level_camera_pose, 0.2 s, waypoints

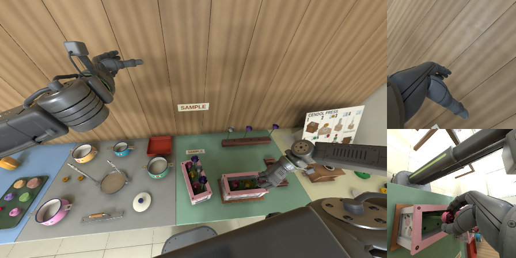R 298 565 210, -28 93 25, -64 2 -77, 30, tips 13 17 105, 20 59 105, 5 60 106, -8 34 54, -18 33 49. L -181 133 377, 55 4 83, 84 -1 -55, 81, tips 13 10 103, 18 -89 104, 3 -90 105, -11 -90 102, -24 -88 86. Base. Camera 724, 0 74 67, 100 0 0
R574641302472593525436502423030t500500500i500500500m500500500r500500500l500500500 L455533344555504583584499445081t500500500i500500500m500500500r500500500l500500500 B500500500

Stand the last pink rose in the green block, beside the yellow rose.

R574646302473592527436503423027t500502500i500499500m500499500l500500501 L455533344555503584584499445081
